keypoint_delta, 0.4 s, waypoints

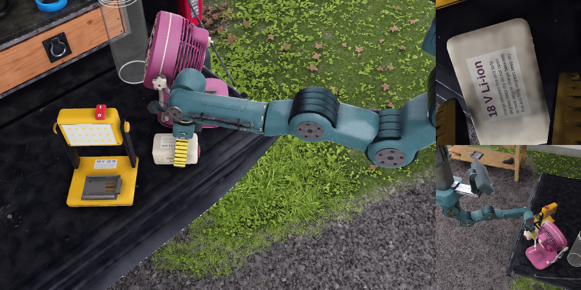R -116 890 694, -17 99 0, -1 0 100, 92. Base. Camera 929, -1 78 62, 100 1 0

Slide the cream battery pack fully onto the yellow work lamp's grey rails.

R467500500541504501541504501 B500500500
